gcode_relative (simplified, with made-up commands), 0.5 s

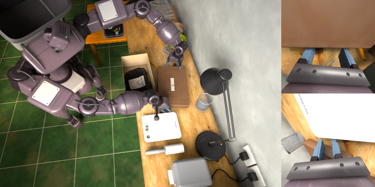R 906 207 25, 49 30 -82, -65 -49 -58, 22. L 734 540 23, -18 -10 -98, -79 -57 20, 70. Camera 1105 -272 1047, -34 39 -86, 79 61 -3

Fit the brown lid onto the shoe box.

T1 G91 G1 X-3.5 Y6.6 Z-2.6 A-0.4 B0.3 C0.5 S22.5
T2 G91 G1 X8.8 Y-15.6 Z2.1 A0.3 B0.4 C0.5 S69.8
